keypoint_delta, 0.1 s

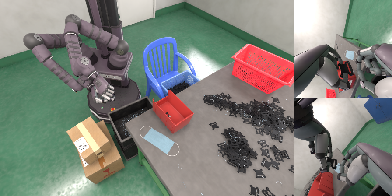R -221 785 612, 98 8 -18, -18 0 -98, 0, tips 17 33 121, 18 44 123, 7 37 70, -9 35 61, -22 34 55. L -196 750 603, 60 79 14, -31 7 95, 18, tips 15 -17 122, 15 -65 123, 7 -36 71, -9 -34 62, -23 -33 56. Camera 1649, 0 79 61, 100 0 0

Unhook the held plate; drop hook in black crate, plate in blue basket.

R494509499501505504501504504t501503499i500498499m500500500r500500500l500500500 L518497511500502487493504516t500497499i501503499m500500500r500500500l500499499
